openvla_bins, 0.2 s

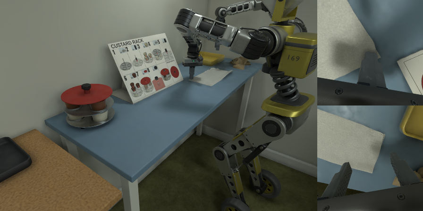R 382 -384 1382, 0 89 46, 14 -46 88, 68. L 201 -175 1289, 0 89 46, -99 6 -10, 0. Base. Camera 463, 0 -89 -46

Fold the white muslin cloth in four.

125 133 122 128 137 133 170 127 118 122 128 128 128 0 128 128 128
